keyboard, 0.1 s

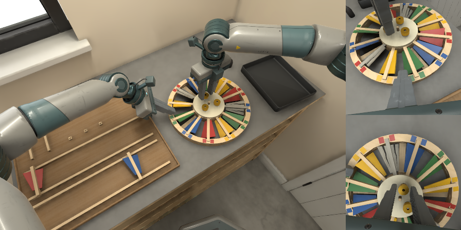R 107 621 460, 0 100 0, 83 0 56, 32. L -27 646 399, 60 79 14, 23 0 -97, 0. Base. Camera 1549, -3 86 51, 100 3 0

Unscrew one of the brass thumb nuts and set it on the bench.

R> e11
